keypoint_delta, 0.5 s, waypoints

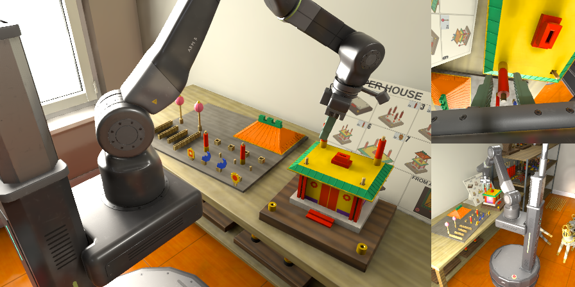R 285 447 794, -21 97 10, -41 1 -91, 32. Base. Camera 651, -1 52 86, 100 2 0

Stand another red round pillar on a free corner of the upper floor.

R499435501501500504497500496 B500500500
